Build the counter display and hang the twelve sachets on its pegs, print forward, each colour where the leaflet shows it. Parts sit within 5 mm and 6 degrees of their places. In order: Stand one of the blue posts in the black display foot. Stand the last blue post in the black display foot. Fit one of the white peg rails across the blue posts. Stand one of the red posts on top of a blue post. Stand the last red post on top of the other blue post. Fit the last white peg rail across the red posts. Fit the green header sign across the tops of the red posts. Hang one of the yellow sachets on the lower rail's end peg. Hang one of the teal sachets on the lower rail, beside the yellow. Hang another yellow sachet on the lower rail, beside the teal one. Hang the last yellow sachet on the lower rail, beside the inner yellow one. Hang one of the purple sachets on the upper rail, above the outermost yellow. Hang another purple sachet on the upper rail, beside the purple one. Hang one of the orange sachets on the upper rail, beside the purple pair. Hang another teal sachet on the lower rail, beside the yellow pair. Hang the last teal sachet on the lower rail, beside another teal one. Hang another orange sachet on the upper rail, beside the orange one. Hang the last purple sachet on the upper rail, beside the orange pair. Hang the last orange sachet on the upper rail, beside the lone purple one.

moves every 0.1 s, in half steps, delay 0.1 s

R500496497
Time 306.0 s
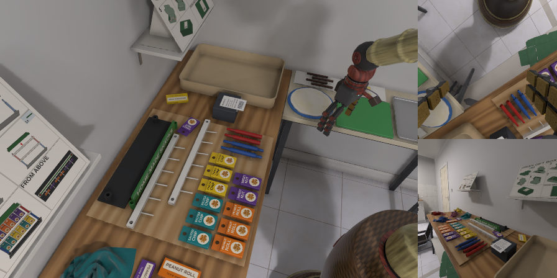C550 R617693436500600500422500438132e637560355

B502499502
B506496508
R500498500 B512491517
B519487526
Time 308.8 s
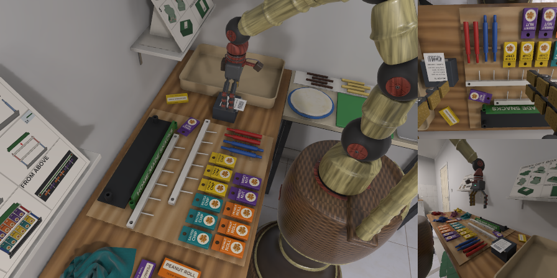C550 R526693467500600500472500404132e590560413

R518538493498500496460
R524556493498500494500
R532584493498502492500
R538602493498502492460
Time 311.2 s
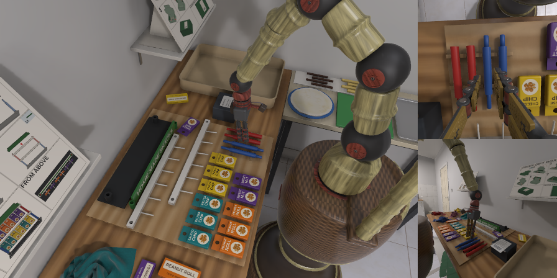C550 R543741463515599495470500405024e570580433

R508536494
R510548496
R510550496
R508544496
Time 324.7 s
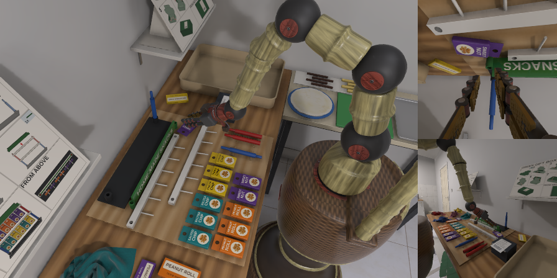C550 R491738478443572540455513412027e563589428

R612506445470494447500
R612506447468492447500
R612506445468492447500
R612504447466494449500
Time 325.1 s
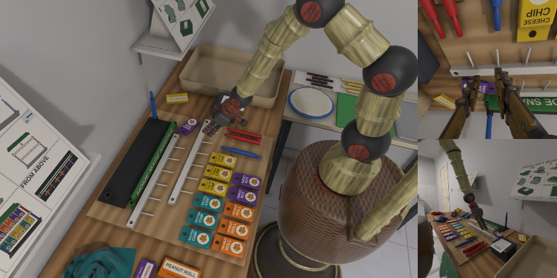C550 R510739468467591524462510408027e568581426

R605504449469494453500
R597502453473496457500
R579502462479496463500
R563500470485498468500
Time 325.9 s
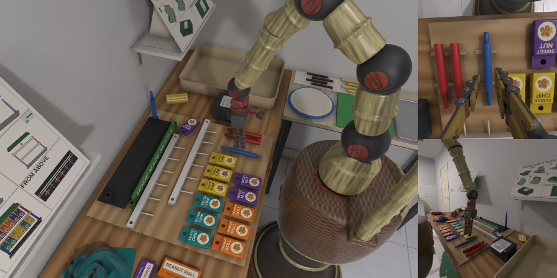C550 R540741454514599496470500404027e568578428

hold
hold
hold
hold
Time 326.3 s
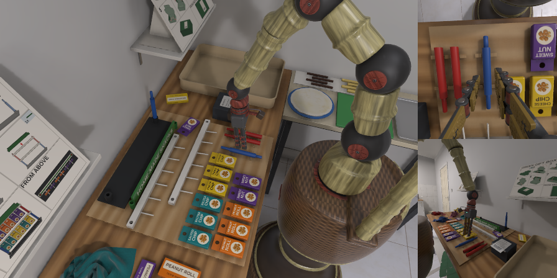C550 R541741454516599495470500405027e567579428

R504506500
R506518498
R508538498
R510550496
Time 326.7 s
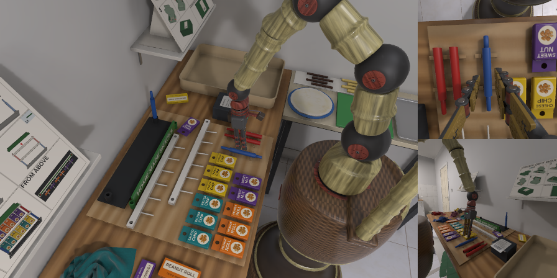C550 R541745454516599495470500405027e565581430

R510552498
R508542498
R506528498
R506518496
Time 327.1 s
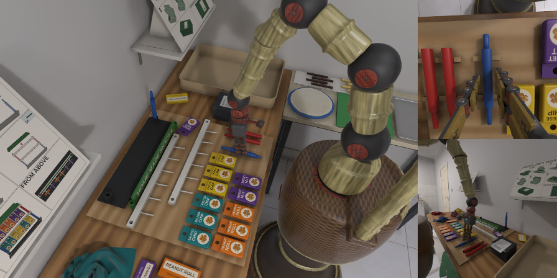C550 R543754453516599495470500405027e562587434

R502506498
hold
hold
hold
R502498500500500502472
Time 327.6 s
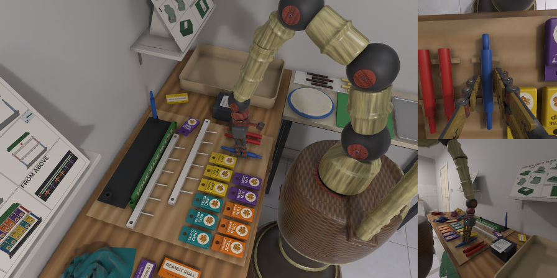C550 R543755453516599495470500405027e560588435

hold
hold
R502496498
hold
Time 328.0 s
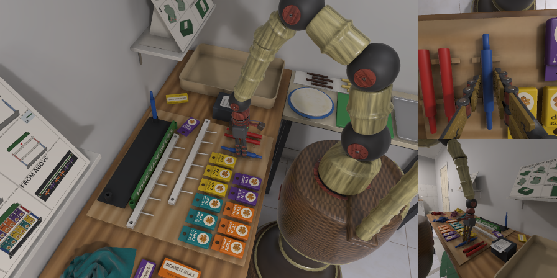C550 R543756453515599495470500405019e561588435

hold
hold
hold
R500492498
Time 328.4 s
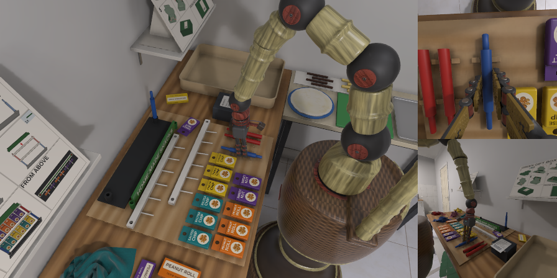C550 R543756453515599495470500405019e561588435

R500482498
R498464498
R496444498
R480436493502496502500
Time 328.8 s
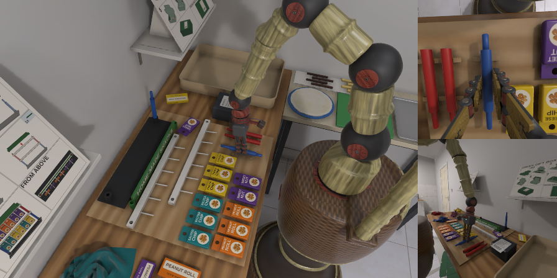C550 R542750453515599495470500405018e564584432

R455444483506492508500
R429456472508490514500
R403460463507488520500
R385460459505486524500
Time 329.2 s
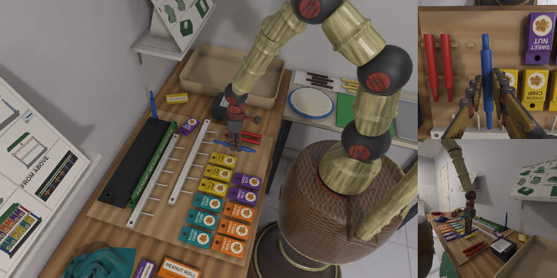C550 R529740448507600501476503403018e566578422

R377464456505486526500
R377468454505488528500
R375470454507488528500
R375472454507490528500
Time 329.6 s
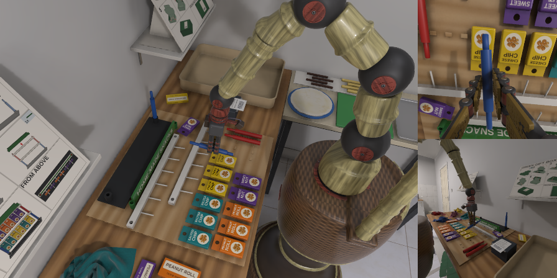C550 R504734439490599506485504401018e563576414

R375476452507492528500
R374480450505494528500
R374482450503494528500
R374482450501494528500
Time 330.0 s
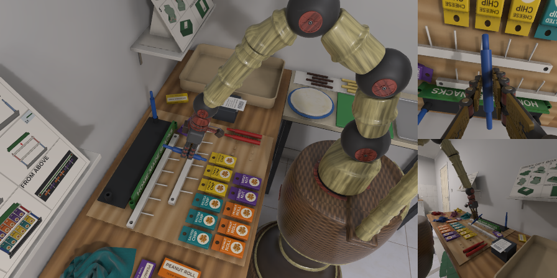C550 R479731429472596509488506401018e557578407

R374482450501496528500
R374484450499496528500
R376486450499498528500
R385486453499498528500
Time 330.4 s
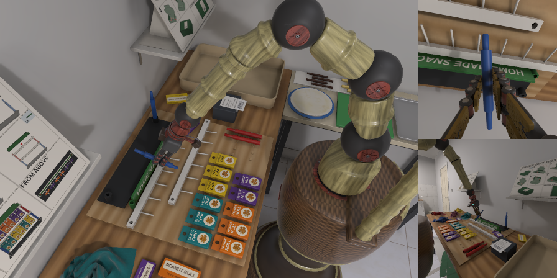C550 R454728419456589508490504401018e549583403

R397486457499500524500
R413486463499500520500
R431488470498500516500
R451490477498500514500
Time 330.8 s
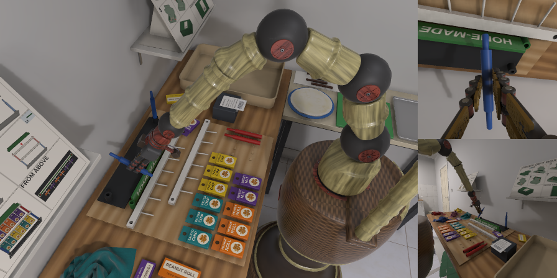C550 R435726412444583507490501400018e542588399

R470494487498500510500
R484494492
hold
hold
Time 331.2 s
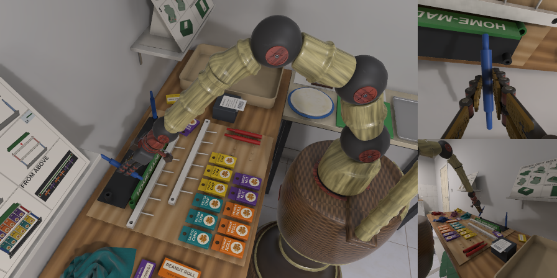C550 R430726409441580506490500400018e540590398

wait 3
R502498504
R504498506
hold
hold
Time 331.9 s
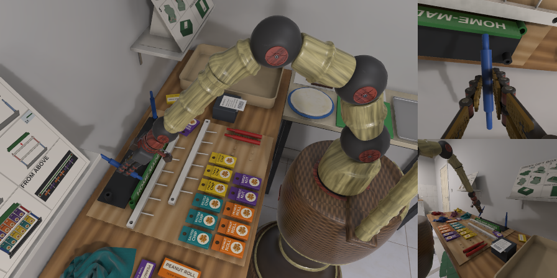C550 R430726410441580506490500400018e540590399

R502494502
hold
hold
R502496500500500504500
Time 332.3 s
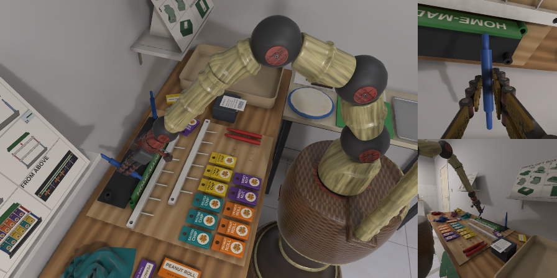C550 R431726410441580506490500400018e540590399

R498496496500500508500
R494496490500500514500
R490494486501498520500
R485496482501498528500
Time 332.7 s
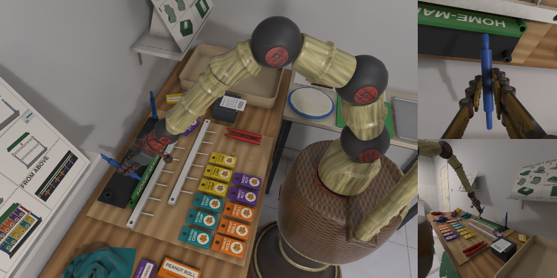C550 R429726409436576506490500400018e540591398

R479496479501498534500
R477496475501498536500
R477494475503500538500
R479494475505504538500
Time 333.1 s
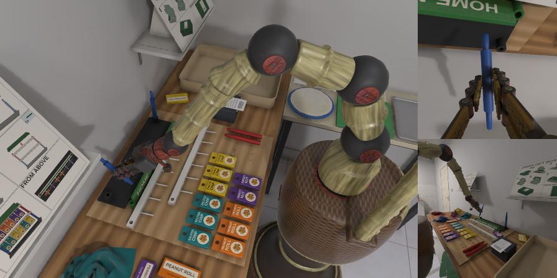C550 R425726404420560506492499400018e538597396

R481494477507510536500
R481492481509516534500
R483494482511520532500
R485496482509522530500
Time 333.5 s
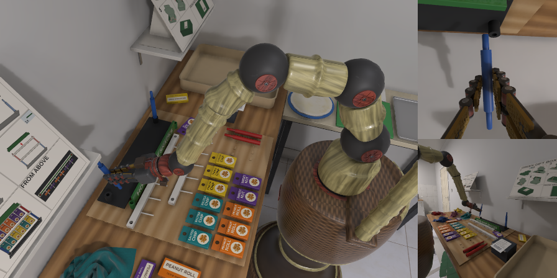C550 R420725399409539515484501401018e533606389

R488496484507520526500
R488496486505516524500
R490500490503510520500
R492510494500506516500
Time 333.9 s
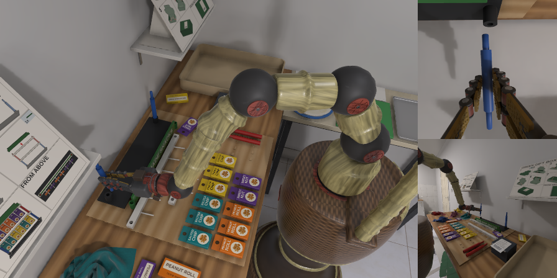C550 R417725396407522528472502404018e528616381

R492520498500502510500
R494522500
R496514500500500502500
R500504500
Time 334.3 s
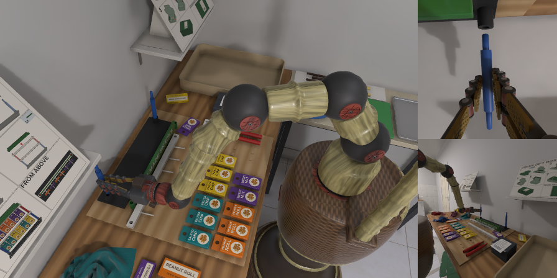C550 R415729395406516530470500405018e526622380

hold
R502496502
R502496502
hold
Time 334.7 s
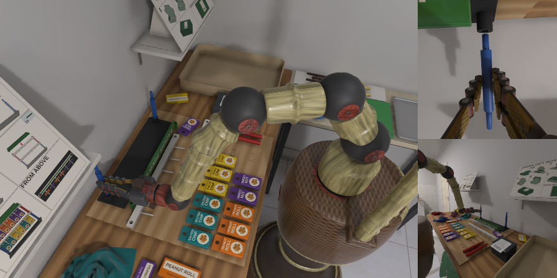C550 R415730395406516530470500405018e525623380

R504498502
R504500500
R504502500
R504502500
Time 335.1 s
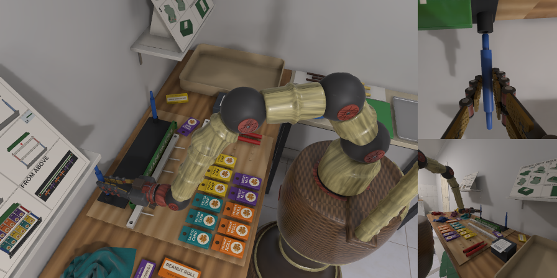C550 R415731395406516530470500405018e525624380

R504502502
R502504502
R502506502
R502512502
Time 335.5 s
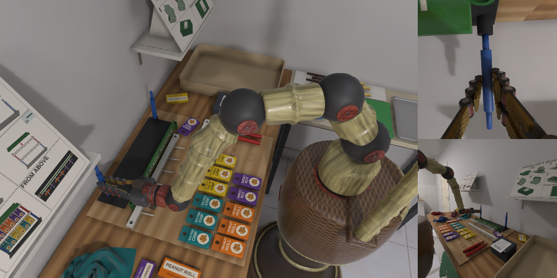C550 R415731395406516530470500405018e524625380

R502516502
R500498502
R502498502
hold
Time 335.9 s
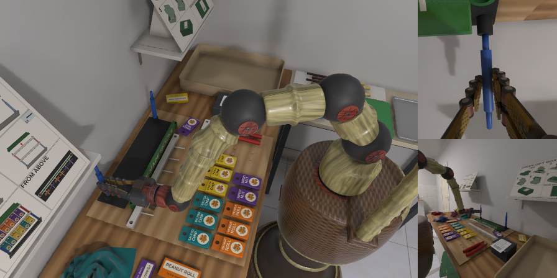C550 R415732395406516530470500405018e524625380

hold
hold
hold
hold
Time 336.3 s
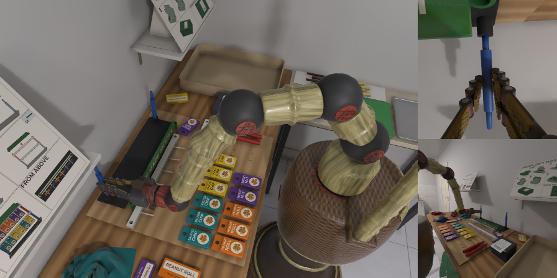C550 R415732395406516530470500405018e524625380

R504498502
R504504502
R504508502
R504510500
R504510500
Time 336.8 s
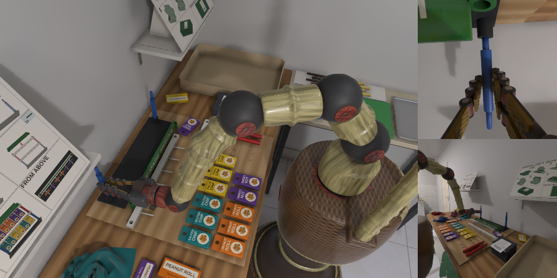C550 R415733395406515530470500405018e524627380

R504510500
R504508502
R504508502
R502508502
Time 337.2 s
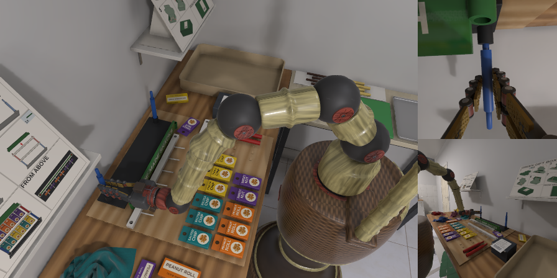C550 R415736395406516530470500405018e523629380

R502508502
hold
R504498500
hold
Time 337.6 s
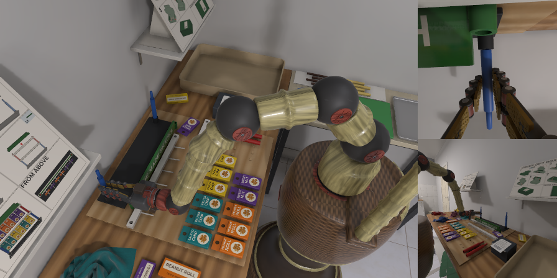C550 R415738395406516530470500405018e523630380

hold
R504496502500500500511
hold
hold
hold
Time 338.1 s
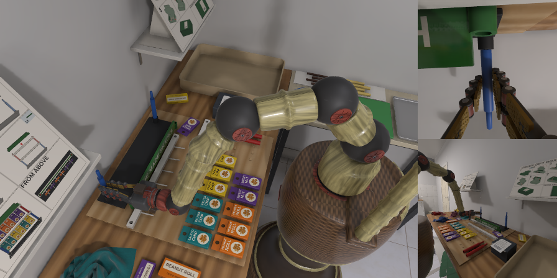C550 R415738395406516530470500405019e523631380

hold
hold
hold
R506494498
R516488496
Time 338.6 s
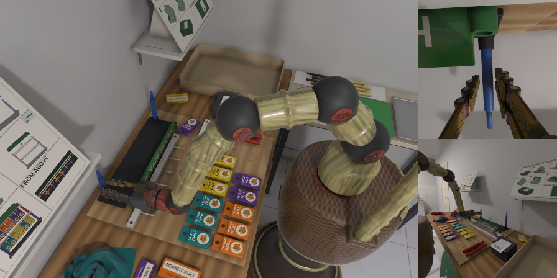C550 R415738395406516530470500405029e523630380

R532480493502500498500
R550474493504500494500
R562474496510496486500
R566478506519490477500
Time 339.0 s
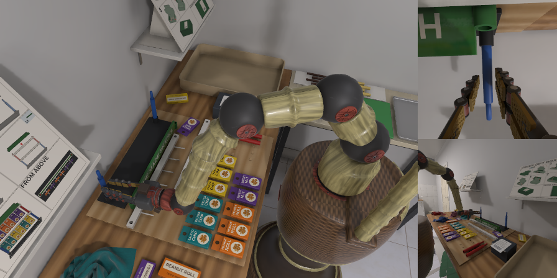C550 R422735394406518530470503405029e527622379

R568480514525482467500
R575484520527472461500
R583482520527462457500
R589484523527456455500
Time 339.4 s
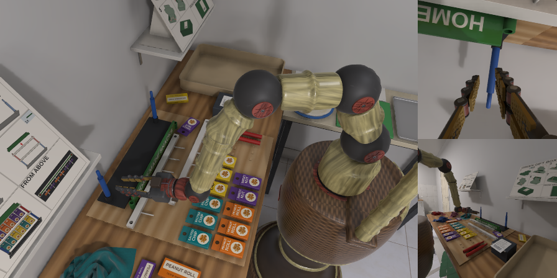C550 R436732396409535520488524404029e536605386

R595482525529458455500
R599482527533462453500
R599486531537466451500
R595490539537468449500
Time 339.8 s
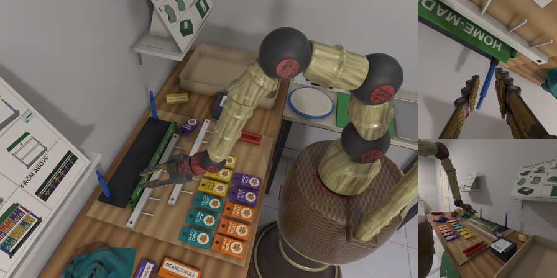C550 R452729400418556507520540410029e546592394

R588498551535470449500
R580502562532470447500
R568508566527472451500
R552510563517476457500
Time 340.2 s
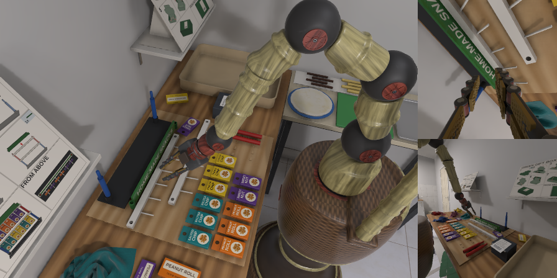C550 R471729411443582508556546432029e558578399

R540514557511478464500
R534516561511478466500
R534520571509478464500e477514537
R534522579505476462500e471522545
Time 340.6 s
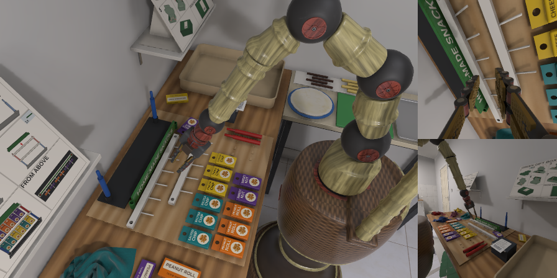C550 R479732422464593509577535446029e556578405

R530524583501476462500e464532553
R530524583497474462500
R528524575495476466500
R524520563495480472500
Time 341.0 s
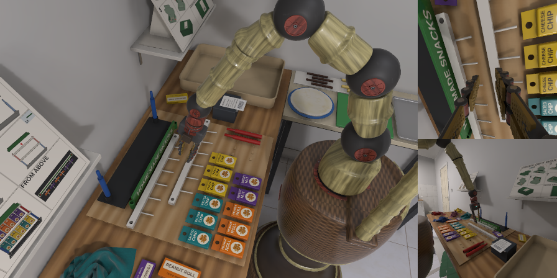C550 R485738437488599504591513461029e550584416

R517514546495484480500
R513508530498490488500
R508502516500494494500
R506498506500498498500
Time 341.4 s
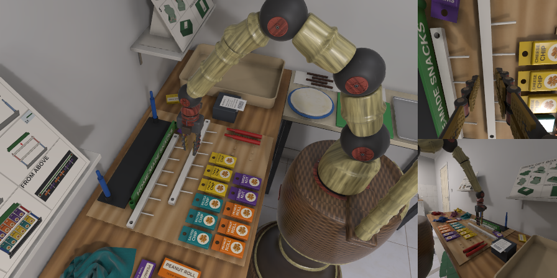C550 R488741446500600500595500469029e547587421

hold
hold
R500498500
hold
